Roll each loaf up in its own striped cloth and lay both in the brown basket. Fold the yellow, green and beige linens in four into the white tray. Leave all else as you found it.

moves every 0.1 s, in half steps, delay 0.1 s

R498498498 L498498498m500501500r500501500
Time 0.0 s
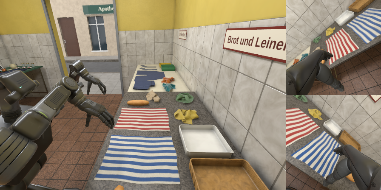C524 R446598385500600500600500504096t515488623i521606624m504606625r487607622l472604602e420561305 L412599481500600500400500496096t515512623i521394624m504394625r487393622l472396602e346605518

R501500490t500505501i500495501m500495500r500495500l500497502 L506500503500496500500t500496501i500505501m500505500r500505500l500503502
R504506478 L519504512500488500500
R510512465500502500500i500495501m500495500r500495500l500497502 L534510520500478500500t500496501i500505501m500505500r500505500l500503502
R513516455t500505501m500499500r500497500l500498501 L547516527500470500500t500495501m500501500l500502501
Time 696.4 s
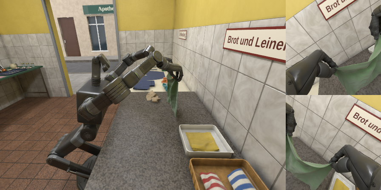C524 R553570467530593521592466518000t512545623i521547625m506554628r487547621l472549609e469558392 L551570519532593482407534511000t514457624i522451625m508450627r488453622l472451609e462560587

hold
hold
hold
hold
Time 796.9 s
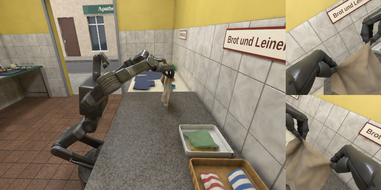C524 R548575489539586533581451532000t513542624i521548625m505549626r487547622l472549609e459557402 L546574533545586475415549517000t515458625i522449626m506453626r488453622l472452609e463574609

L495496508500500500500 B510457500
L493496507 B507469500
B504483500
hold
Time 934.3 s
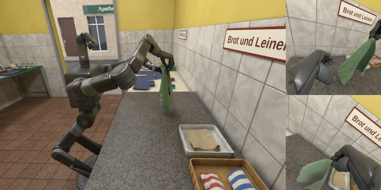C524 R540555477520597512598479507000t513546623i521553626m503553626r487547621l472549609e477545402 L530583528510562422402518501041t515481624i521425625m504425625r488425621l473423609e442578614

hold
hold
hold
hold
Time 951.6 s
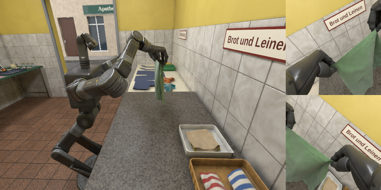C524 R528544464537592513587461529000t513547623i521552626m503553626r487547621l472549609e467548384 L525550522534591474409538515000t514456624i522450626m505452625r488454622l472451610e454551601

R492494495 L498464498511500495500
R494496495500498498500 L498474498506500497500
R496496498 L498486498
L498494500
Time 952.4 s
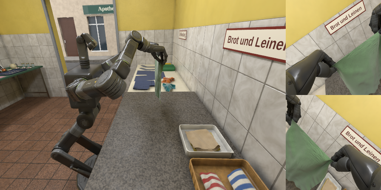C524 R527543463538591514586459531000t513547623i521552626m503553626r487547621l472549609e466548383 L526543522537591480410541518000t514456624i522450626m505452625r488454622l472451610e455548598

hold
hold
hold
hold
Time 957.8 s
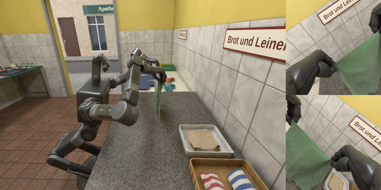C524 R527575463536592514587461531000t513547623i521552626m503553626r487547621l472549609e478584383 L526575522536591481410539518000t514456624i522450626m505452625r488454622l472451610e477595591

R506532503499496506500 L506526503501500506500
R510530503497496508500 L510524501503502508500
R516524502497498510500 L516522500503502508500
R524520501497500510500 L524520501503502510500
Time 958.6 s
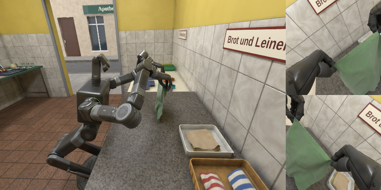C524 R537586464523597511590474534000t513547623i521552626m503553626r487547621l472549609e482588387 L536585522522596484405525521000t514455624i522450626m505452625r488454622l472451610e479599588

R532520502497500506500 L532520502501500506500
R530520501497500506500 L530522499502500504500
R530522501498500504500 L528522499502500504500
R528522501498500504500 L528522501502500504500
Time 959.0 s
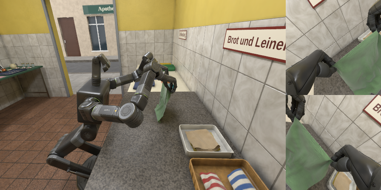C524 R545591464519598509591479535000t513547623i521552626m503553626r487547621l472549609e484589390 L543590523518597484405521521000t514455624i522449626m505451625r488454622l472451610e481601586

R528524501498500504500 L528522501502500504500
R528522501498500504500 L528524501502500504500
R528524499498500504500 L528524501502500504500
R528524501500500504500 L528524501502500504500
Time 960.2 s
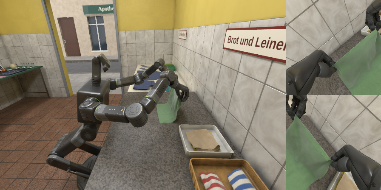C524 R564608464509599505593490536000t513547623i521552626m503553626r487547621l472549609e490595399 L562606523507599487403510523000t514455623i522449626m505451625r488454622l472451610e485605577

R528522501500500502500 L528522499500500502500
R526520501498500504500 L526520501502500504500
R522518500 L522518500
R516514502 L516514500
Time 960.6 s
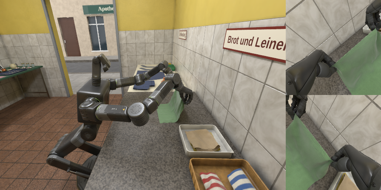C524 R570612465506600504593493536000t513547623i521552626m503553626r487547621l472549609e492596403 L568611523504599488403507523000t514455623i522449626m505451625r488454622l472451610e487605574

R512508499500500500500 L512508501500500500500
L504502500
hold
R496498500 L498498500
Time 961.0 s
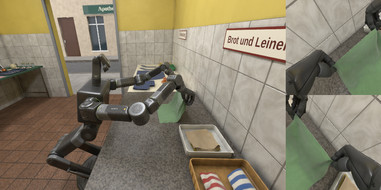C524 R572614465506600504593493536000t513547623i521552626m503553626r487547621l472549609e492597404 L570613524504599488403507523000t514455623i522449626m505451625r488454622l472451610e487606573

hold
hold
R498498500500500502500
R496498500500500500500 L494498499
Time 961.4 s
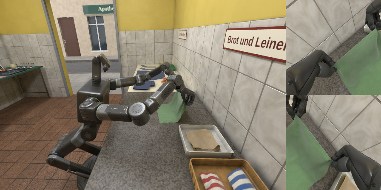C524 R572614465506600504593493536000t513547623i521552626m503553626r487547621l472549609e492597404 L570613523504599488403507523000t514455623i522449626m505451625r488454622l472451610e487606573

R488498501 L486500500500500498500
R478502500502500496500 L478502500498500496500e489510523
R468506498505498492500 L470506499499500492500
R462508496507500491500 L466508500499500490500
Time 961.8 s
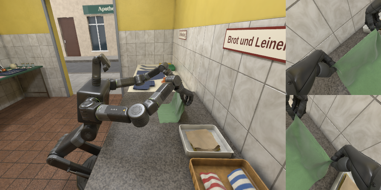C524 R568615465509599506593490536000t513547623i521552626m503553626r487547621l472549609e490598400 L566614523508599487403511523000t514455623i522449626m505451625r488454622l472451610e485608577

R462510498507500493500 L464510500497500490500
R464508498507498493500 L466510500497500492500
R464510498507498493500 L466512500497498492500
R464512498505500492500 L466512498499498492500
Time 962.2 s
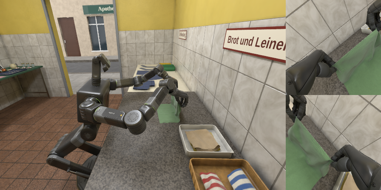C524 R561617464515598511592482536000t513547623i521552626m503553626r487547621l472549609e486603391 L560616523515598486404518522000t514455624i522449626m505451625r488454622l472451610e481614584

R464512500505500492500 L466512498499500492500
R464514500505500492500 L468514500497500492500
R466514498503500492500 L470514501497500492500
R466516498503500492500 L470516501499500492500
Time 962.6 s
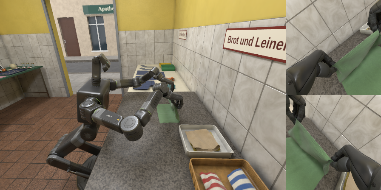C524 R554621464521597514591476535000t513547623i521552626m503553626r487547621l472549609e483606385 L553620523521596484405525521000t514455624i522450626m505452625r488454622l472451610e477619589

R468516500503500492500 L470516499499500492500
R468518498503500492500 L470518501497498492500
R468518498503500492500 L470520501497498492500
R468520500505500492500 L470520501499500492500
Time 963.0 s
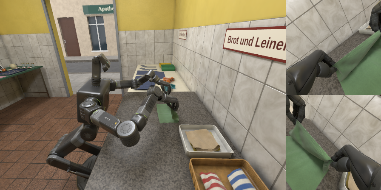C524 R547625464526595516589470534000t513547623i521552626m503553626r487547621l472549609e479610380 L547624523528595483407531520000t514455624i522449626m505452625r488454622l472451610e473624594

R468520500505500492500 L472520501499500492500
R468520498503500492500 L472520501497500494500
R470520499503500492500 L472520501497500494500
R470520501503500492500 L472520501497498492500
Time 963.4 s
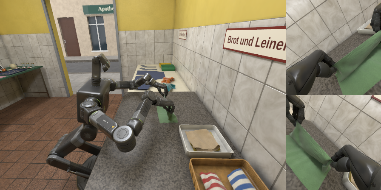C524 R541629464532593519587463533000t513547623i521552626m503553626r487547621l472549609e475614376 L542628523533593482409536519000t514455624i522450626m505452625r488454622l472451610e468628598

R470522499503500494500 L472522501499498492500
R470524499503500494500 L474524501499500494500e476514517
R472524499503500492500 L474524499499500494500e476512517
R472524501503500492500 L476524499499500492500
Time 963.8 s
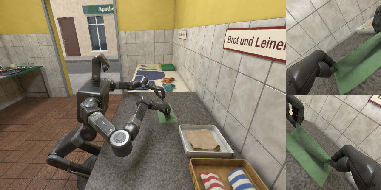C524 R535635464537591520585458532000t513547623i521552626m503553626r487547621l472549609e471618373 L537634523538590481411541518000t514456624i522450626m505452625r488454622l472451610e462631601

R474524499503500494500 L476526499499500494500
R476524499503500494500 L478526502497498494500
R480524500 L482526500
R482522500500500498500 L486522500
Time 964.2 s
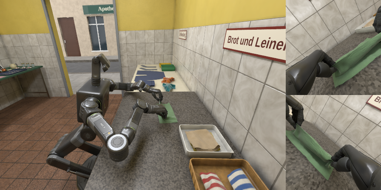C524 R531640464540589522584455531000t513547623i521552626m503553626r487547621l472549609e467622371 L532640523542588480413546517000t515456624i522450626m505451625r488454622l472451610e457636603

R488514501500500498500 L490516501500500498500
R492510501 L492516501
R496496504 L496498504500500500500 B500500500
B500500500
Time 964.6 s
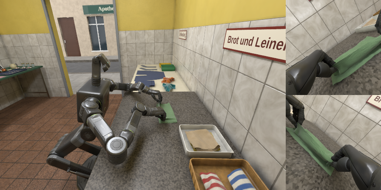C524 R530643463541589522583454531000t513547623i521552626m503553626r487547621l472549609e466623370 L532641523544588480413547517000t514456624i522450626m505452625r488454622l472451610e456636604

L496496504500500500500
hold
hold
hold
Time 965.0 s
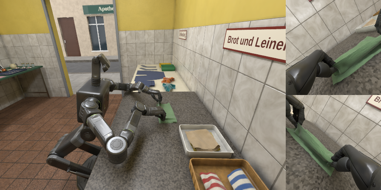C524 R529642464541589522583454531000t513547623i521552626m503553626r487547621l472549609e467623370 L532640523544588481413547517000t515456624i522450626m505452625r488454622l472451610e457636604

Le502492502
hold
L500494502e501482506
Le501484506
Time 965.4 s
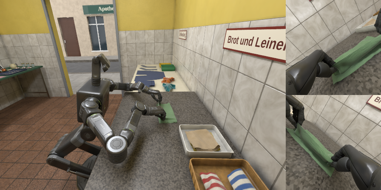C524 R529642464541589522583454531000t513547623i521552626m503553626r487547621l472549609e467623370 L532640523543588480413547517000t515456624i522450626m505452625r488454622l472451610e457634605

hold
hold
hold
hold
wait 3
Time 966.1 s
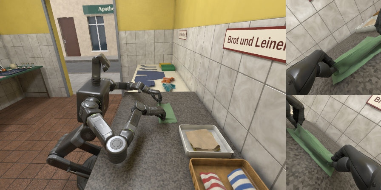C524 R529642464541589522583454531000t513547623i521552626m503553626r487547621l472549609e467623370 L532640523543588481413547517000t515456624i522450626m505452625r488454622l472451610e457633605

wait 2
Le501484506
Le503460512
Le504446517
Le504444515
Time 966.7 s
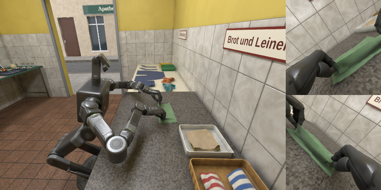C524 R529642464541589522583454531000t513547623i521552626m503553626r487547621l472549609e467623370 L532640523544588481413547517000t515456624i522450626m505452625r488454622l472451610e458626607

Le505444513
Le503444510
Le503446506
Le504446502
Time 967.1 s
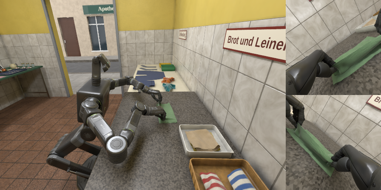C524 R529642464541589522583454531000t513547623i521552626m503553626r487547621l472549609e467623370 L532640523544588481413547517000t515456624i522450626m505452625r488454622l472451610e458614610

Le502446504
Le502448502
Le505448494
Le505448492
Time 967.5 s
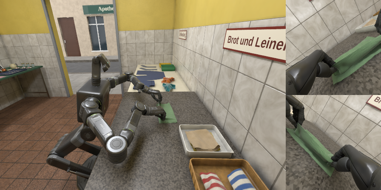C524 R529642464541589522583454531000t513547623i521552626m503553626r487547621l472549609e467623370 L532640523543588480413547517000t515456624i522450626m505452625r488454622l472451610e459603610

hold
hold
hold
hold
hold
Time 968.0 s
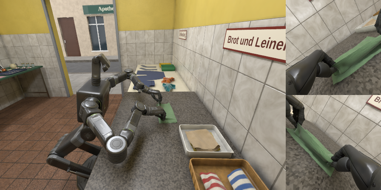C524 R529642464541589522583454531000t513547623i521552626m503553626r487547621l472549609e467623370 L532640523543588481413547517000t515456624i522450626m505452625r488454622l472451610e459599609

Re502486498
Re505468494
Re505458494 Le500492498
Re503456494
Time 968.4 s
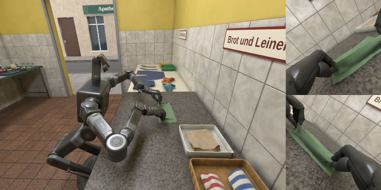C524 R529642464541589522583454531000t513547623i521552626m503553626r487547621l472549609e467618369 L532640523543588481413546517000t515456624i522450626m505452625r488454622l472451610e459599609

Re502456496
Re504456498
Re502466498
hold
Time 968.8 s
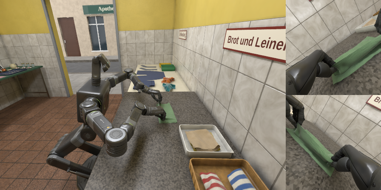C524 R529642464541589522583454531000t513547623i521552626m503553626r487547621l472549609e468609369 L532640523543588480413547517000t515456624i522450626m505452625r488454622l472451610e459598609

hold
hold
hold
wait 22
R502488500 L500490500500500502500
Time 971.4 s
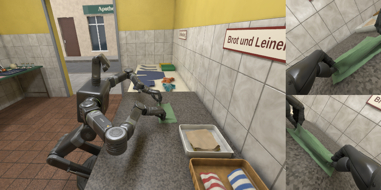C524 R529642464541589522583454531000t513547623i521552626m503553626r487547621l472549609e468609369 L532640523543588480413547517000t515456624i522450626m505452625r488454622l472451610e459598609

R506476501500500502500 L502480500
R510464501498500504500 L506470499502500502500
R514458502498500504500 L508464499502502504500
R518456500500500504500 L512462499499502506500
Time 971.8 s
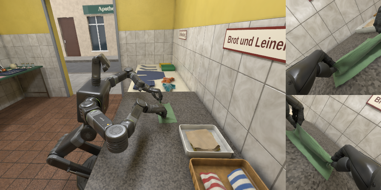C524 R532636464539590521584456532000t513547623i521552626m503553626r487547621l472549609e469605370 L533635523541589481412544518000t515456624i522450626m505452625r488454622l472451610e459595609

R520458500500500504500 L514462500499500506500
R520458502498500504500 L518464500502500504500
R522462500498500504500 L518466500502502504500
R524464501498500504500 L520466500501502506500
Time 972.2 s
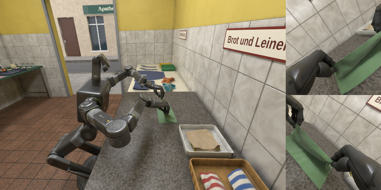C524 R537628464536591519586460532000t513547623i521552626m503553626r487547621l472549609e471599372 L537628523537591481410541518000t515456624i522449626m505452625r488454622l472451610e460590607

R524464501497500506500 L520466500501500506500
R528464501497500508500 L524466499503500508500e512468483
R530466499497500510500e511484511 L528466501503500510500e512466479
R532466500497498510500e516472522 L532466500503502510500
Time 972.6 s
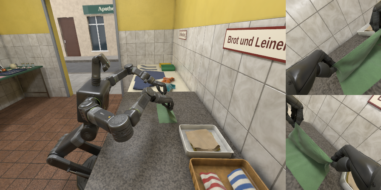C524 R543620464531594517588465533000t513547623i521552626m503553626r487547621l472549609e474595376 L543621523531593482408534519000t515456624i522449626m505452625r488454622l472451610e462584604

R534470502497500512500 L536470500503502510500
R538470502495500510500 L540472500503500510500e521478470
R538474502495498510500 L540472500503500510500e519476470
R538482500495500510500 L538482498503502510500e524486468
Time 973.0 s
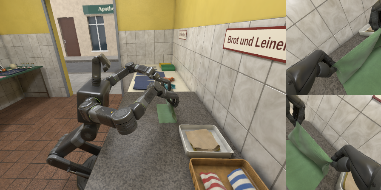C524 R551615465523596515590474535000t513547623i521552626m503553626r487547621l472549609e478589381 L551616523523596484406526521000t515455624i522449626m505451625r488454622l472451610e466579598

R540488498497500510500 L538488498503502510500
R542488501497500508500 L542488501503500508500
R544492501497500508500 L544492501503500508500
R544494501495500508500 L544494501503500508500
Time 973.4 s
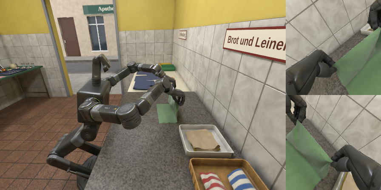C524 R560613465515598512592481536000t513547623i521552626m503553626r487547621l472549609e483588389 L560614523515598486404518522000t515455624i522449626m505451625r488454622l472451610e472579591

R542494501495500510500 L544494501503500508500
R540496500497500508500 L540496500503500508500
R536500500497500506500 L536500498501502506500
R532510500497500506500 L532510500501502506500e524506462
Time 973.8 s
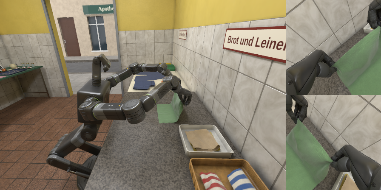C524 R569613465509599509592488536000t513547623i521552626m503553626r487547621l472549609e487587397 L569614523509599487403512523000t515455624i522449626m505451625r488454622l472451610e478580582

R530520501497500506500 L530518499502500504500
R528526501498500504500 L528526499502500504500
R524528501498500502500 L524530501
R516526500498500502500 L516524502502500502500
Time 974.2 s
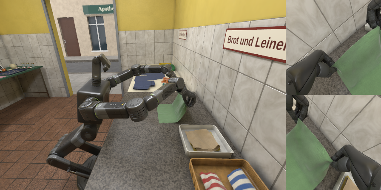C524 R575619465506600508593492537000t513547623i521552626m503553626r487547621l472549609e490589403 L576619523505599488403508524000t515455623i522449626m505451625r488454622l472451610e482583576

R508518499 L508518499
R502506498500500500500 L502506498
L498500500
R498498500
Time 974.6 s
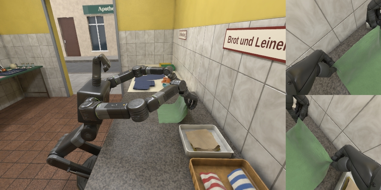C524 R577621465505600508593493537000t513547623i521552626m503553626r487547621l472549609e491590404 L577622523504599488403507524000t515455623i522449626m505451625r488454622l472451610e484584575

hold
hold
hold
L498498502
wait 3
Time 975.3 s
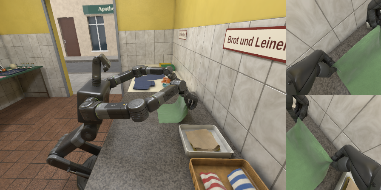C524 R577622465505600508593493537000t513547623i521552626m503553626r487547621l472549609e491591404 L577622524504599488403507524000t515455623i522449626m505451625r488454622l472451610e484584575

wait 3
R490492501 L492492501
R480486500500502498500 L484488500498500498500
R472482499500504496500 L478484500498502496500
R466480498502504496500 L472484499499504494500
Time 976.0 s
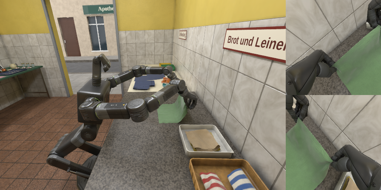C524 R575620465506600508593492536000t513547623i521552626m503553626r487547621l472549609e490589401 L575621524505599488403508524000t515455623i522449626m505451625r488454622l472451610e482583578

R462482500502502496500 L470484499499504494500
R462486500503502494500 L468488498499502494500
R462492500503502494500 L466494498497500494500
R460494500503502494500 L464496500497500494500
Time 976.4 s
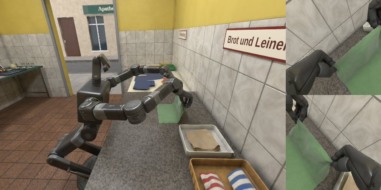C524 R567617465510599509593487534000t513547623i521552626m503553626r487547621l472549609e486588394 L569619523510599487404513526000t515455623i522449626m505451625r488454622l472451610e478582585

R460494500503500494500 L462494500499500494500e479490528
R458494499503500492500 L460494500499500494500e477488528
R458496497503500492500 L458496499497500492500
R458498497503500492500 L460498500497500492500
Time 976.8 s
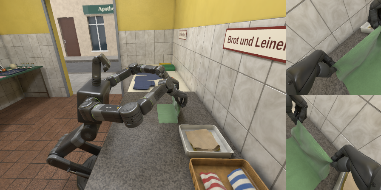C524 R559616464515598511593482533000t513547623i521552626m503553626r487547621l472549609e482588387 L562618523515598485405518525000t515455624i522449626m505451625r488454622l472451610e472580591

R460500500503500494500 L460500500499498492500
R460500500503502492500 L462500500497498492500
R460502498503502492500 L462504500497500492500
R460508500503500492500e481500476 L462508500497500492500
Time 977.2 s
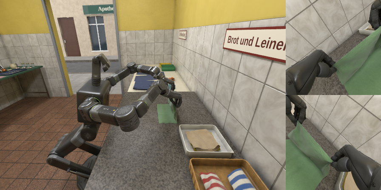C524 R551617464521597513592476532000t513547623i521552626m503553626r487547621l472549609e478590381 L554618523521596483406525524000t515455624i522449626m505451625r488454622l472451610e468581597

R462514500503500492500e482504478 L462512500497500492500
R462516500503500492500 L464514500497500492500
R462518500503500492500 L464516500497498492500
R466518498503500490500 L466518500497498492500
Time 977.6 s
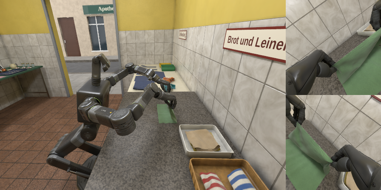C524 R543620464527595515590470531000t513547623i521552626m503553626r487547621l472549609e474591377 L547621523528594481408531523000t515455624i522449626m505451625r488454622l472451610e463584602

R468520498503500492500 L468520498499500492500e486512517
R468522500503500492500 L470520499499500492500
R468522498503500492500 L472520501497500494500
R470524499503500492500 L472524501497500494500
